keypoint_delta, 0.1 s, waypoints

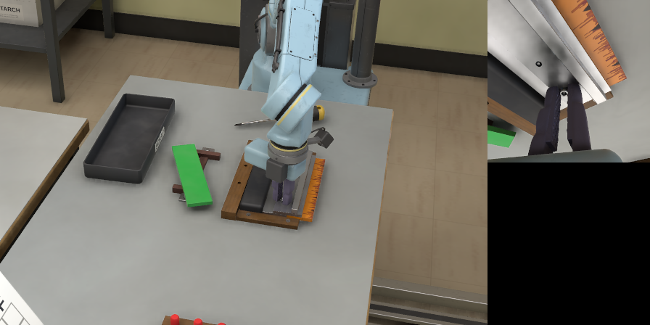R 95 872 1145, 0 100 0, 82 0 -58, 9. Camera 903, 1 57 82, 100 -3 0

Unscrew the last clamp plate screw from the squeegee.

R500500504499500481501500519
